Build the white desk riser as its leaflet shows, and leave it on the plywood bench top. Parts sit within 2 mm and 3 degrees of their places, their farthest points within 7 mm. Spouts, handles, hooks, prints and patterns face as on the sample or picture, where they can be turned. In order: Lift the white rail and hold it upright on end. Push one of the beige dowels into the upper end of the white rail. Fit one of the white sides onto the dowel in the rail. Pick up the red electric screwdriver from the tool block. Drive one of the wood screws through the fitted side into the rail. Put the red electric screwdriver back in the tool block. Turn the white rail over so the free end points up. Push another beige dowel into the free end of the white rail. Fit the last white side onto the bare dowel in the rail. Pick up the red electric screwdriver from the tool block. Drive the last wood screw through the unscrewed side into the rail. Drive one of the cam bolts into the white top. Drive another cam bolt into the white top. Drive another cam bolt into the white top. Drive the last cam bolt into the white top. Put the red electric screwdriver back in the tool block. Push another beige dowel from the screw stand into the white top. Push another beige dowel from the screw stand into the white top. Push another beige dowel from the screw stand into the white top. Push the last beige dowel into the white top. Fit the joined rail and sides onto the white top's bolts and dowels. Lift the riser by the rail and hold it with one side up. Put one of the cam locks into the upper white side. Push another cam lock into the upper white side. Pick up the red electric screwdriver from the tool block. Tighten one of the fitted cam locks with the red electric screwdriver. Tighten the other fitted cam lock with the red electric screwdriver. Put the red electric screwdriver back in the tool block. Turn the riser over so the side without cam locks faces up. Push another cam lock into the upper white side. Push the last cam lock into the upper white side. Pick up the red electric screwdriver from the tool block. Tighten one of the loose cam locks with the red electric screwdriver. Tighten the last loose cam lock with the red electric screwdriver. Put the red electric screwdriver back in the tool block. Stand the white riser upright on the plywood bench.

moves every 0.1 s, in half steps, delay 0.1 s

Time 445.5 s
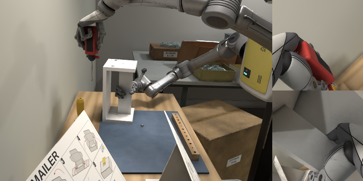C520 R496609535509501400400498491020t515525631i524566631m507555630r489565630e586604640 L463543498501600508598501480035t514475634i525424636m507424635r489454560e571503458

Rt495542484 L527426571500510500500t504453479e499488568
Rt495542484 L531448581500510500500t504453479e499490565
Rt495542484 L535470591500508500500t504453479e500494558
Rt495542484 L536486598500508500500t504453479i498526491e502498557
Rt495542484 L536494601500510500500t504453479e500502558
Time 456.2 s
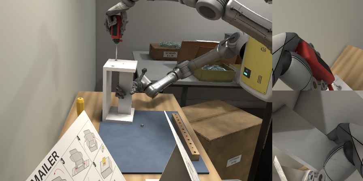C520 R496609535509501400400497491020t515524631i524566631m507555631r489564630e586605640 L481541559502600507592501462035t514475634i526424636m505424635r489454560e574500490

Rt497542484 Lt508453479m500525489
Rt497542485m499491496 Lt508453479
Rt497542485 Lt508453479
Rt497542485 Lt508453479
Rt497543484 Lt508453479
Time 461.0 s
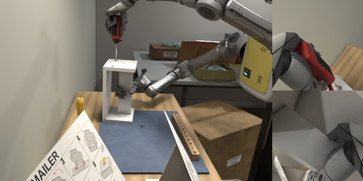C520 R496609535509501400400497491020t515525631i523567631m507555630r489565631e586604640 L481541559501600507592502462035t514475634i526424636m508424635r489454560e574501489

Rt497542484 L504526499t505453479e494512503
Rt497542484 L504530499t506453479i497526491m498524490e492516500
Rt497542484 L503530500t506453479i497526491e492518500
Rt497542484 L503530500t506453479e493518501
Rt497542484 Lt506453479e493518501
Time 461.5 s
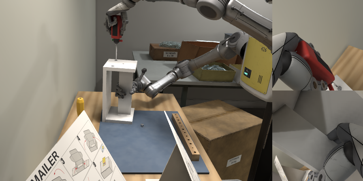C520 R496609535509500400400497491020t515525631i523567631m507555630r489564630e586604640 L481541559501600508593502463035t514475634i525424635m505424635r489454560e574500490

Rt497542484 L503530500499506499500t506453479
Rt497542484 Lt506453479
Rt497542484 Lt506453479
Rt497542484 Lt506453479
Rt497542484 Lt506453479
Rt497542484 Lt506453479
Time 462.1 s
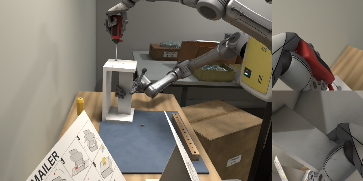C520 R496609535509500400400497491020t515525631i523567631m507555630r489564630e586604640 L481541559501600509593502463035t514475634i525423635m505424635r489454560e574500490

Rt497542484 L504530499499510499500t506453479
Rt497542484 L504530499497518500500t506453479
Rt497542484 L503530500497528500500t506453479
Rt497542484 L501530499499536499500t506453479
Rt497542484 L501530499499540499500t506453479
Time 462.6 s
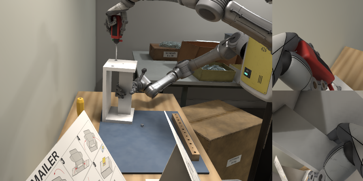C520 R496609535509500400400497491020t515525631i523567631m507555630r489564630e586604640 L481541559502600508587502451035t514475634i525423635m505424635r489454560e572503489

Rt497542484 L503530500499538499500t506453479
Rt497542484 L504530501497532500500t506453479
Rt497542484 L504530499497526500500t506453479
Rt497542484 L504530499497518500500t506453479
Rt497542484 Lt506454479
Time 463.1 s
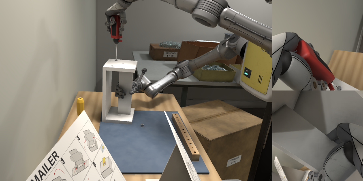C520 R496609535509500400400497491020t515525631i523567631m507555630r489564630e586604640 L481541559504600507576502435035t514475633i525423635m505424635r489454560e571508492

Rt497542484 Lt506454479
Rt497542484 Lt506454479
Rt497542484 Lt506454479
Rt497542484 Lt506454479
Rt497542484 Lt506454479
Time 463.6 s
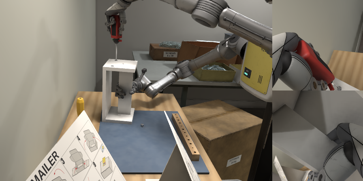C520 R496609535509500400400497491020t515525631i523567631m507555630r489564630e586605640 L481541559504600507576502435035t514475633i525422635m505424635r489454560e571508493

Rt497542484 Lt506454479
Rt497542484 L504532499t506454479e485534490
Rt497542484 Lt506454479e478548485
Rt497542484 Lt506454479e478554488
Rt497542484 Lt506454479e482556495
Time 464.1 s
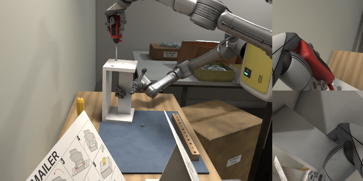C520 R496609535509500400400497491020t515525631i523567631m507555630r489564630e586604639 L481541559504600507576502435035t514475633i525422635m505424635r489454560e569513491

Rt497542484 Lt506454479e484556504
Rt497542484 Lt506454479e487556510
Rt497542484 L503530497t506454479e490554513
Rt497542484 Lt506454480e493550515
Rt497542484 Lt506454480
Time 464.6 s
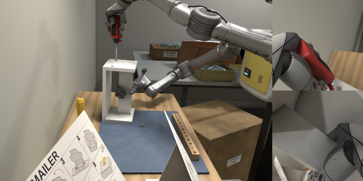C520 R496609535509500400400497491020t515525631i523567631m507555630r489564630e586605640 L481541559504600507576502435035t514475633i524423635m505425635r489454560e567520492

Rt497542484 Lt506453479
Rt497542484r500498500 Lt506453479
Rt497542484 Lt506454479
Rt497542484r500497500 Lt506454479
Rt497542484 Lt506454479
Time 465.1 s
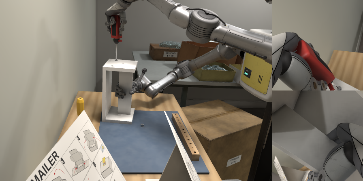C520 R496609535509500400400497491020t515525631i523567631m507555630r489565631e586605640 L481541559504600507576502435035t514475633i524422635m505425635r489454560e567522493

Rt497542484r500498500 Lt506454480e497526508
Rt497542484r500499500 Lt506454480
Rt497542484 L503528497499510499500t506454479e501526513
Rt497542484 L503524497499512499500t506453479e503510517
Rt497542484r500497499 L501512496497514500500t506454479
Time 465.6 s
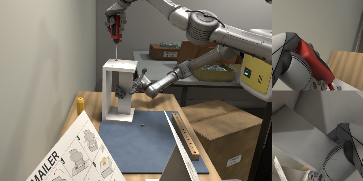C520 R496609535509500400400497491020t515525631i523567631m507555630r489566631e586605640 L481541559504600507575502434035t514475633i525423635m505424635r489454560e567524496

Rt497542484m499493497 L503500494496512499500t506453479e527460543
Rt497542484 L505474485497504500500t506453479e530440540
Rt497542484r500497499 L503446466499492501500t506453480e524442508
Rt497542484 L504426443500484503500t506453479e504458458
Rt497542484r500496499 L506440422500478503500t506453479e481486408
